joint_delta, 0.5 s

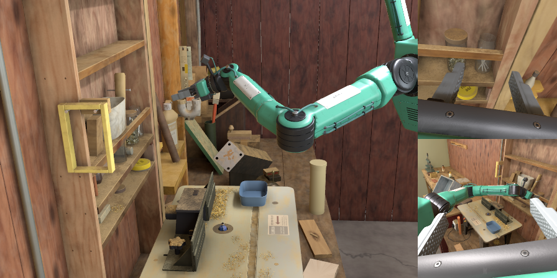R joints 76 13 -14 97 -59 85 -27, 465 -49 1010, -36 93 -9, 90 37 22, 110. L joints -24 76 37 105 21 -61 -119, 550 761 692, 66 68 -31, 71 -70 -1, 60. Torso joints 834. Camera -904 1416 1069, 84 -44 -32, -48 -88 -5

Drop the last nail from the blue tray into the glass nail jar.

done
